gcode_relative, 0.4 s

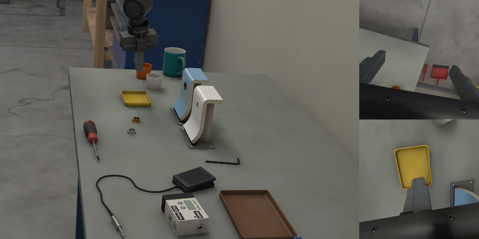R 693 -42 919, 12 12 -98, 99 6 13, 0. L 466 247 1031, 0 0 -100, 0 100 0, 110. Camera 295 -1827 1513, 27 88 -38, 96 -25 11

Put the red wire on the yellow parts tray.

T1 G91 G1 X7.7 Y-9.1 Z-2.8 A0.3 B0.3 C-3.8 S0.0
